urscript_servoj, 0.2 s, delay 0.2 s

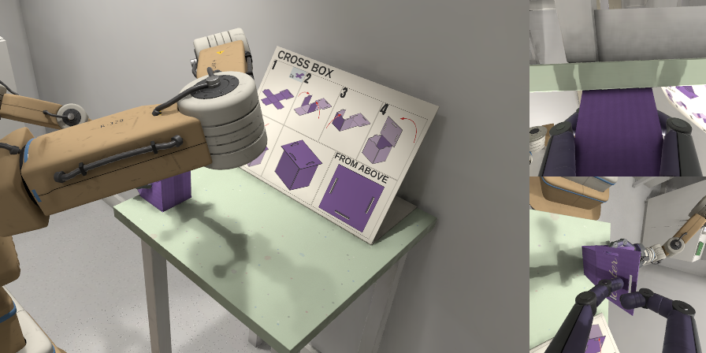R joints 112 38 -102 94 -52 33 70, 444 -120 951, 0 61 -79, 0 79 61, 0, tips 0 0 146, 0 11 108. L joints 52 17 -69 63 -27 42 -54, 443 -57 837, 1 -100 0, 100 1 0, 44, tips 0 31 146, 0 -30 146. Torso joints 402. Base. Camera -85 -808 1454, 64 54 -55, 68 -73 7
servoj([1.9565, 0.6591, -1.7793, 1.6453, -0.9074, 0.5723, 1.2273]) # right
rq_move(255) # right
set_thumb([0.000, 0.000, 0.146]) # right
set_index([0.000, 0.011, 0.108]) # right
servoj([0.9044, 0.3049, -1.1958, 1.1035, -0.4799, 0.7245, -0.9390]) # left
rq_move(165) # left
set_thumb([0.000, 0.031, 0.146]) # left
set_index([0.000, -0.030, 0.146]) # left
set_torso([0.402])
set_base([0.000, 0.000, 0.0000])

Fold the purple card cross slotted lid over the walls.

servoj([1.8899, 0.5630, -1.7529, 1.6374, -0.8630, 0.4824, 1.2896]) # right
set_thumb([0.000, 0.000, 0.147]) # right
set_index([0.000, 0.012, 0.108]) # right
servoj([0.9057, 0.3005, -1.1994, 1.0931, -0.4795, 0.7299, -0.9419]) # left
rq_move(196) # left
set_thumb([0.000, 0.024, 0.144]) # left
set_index([0.000, -0.019, 0.144]) # left
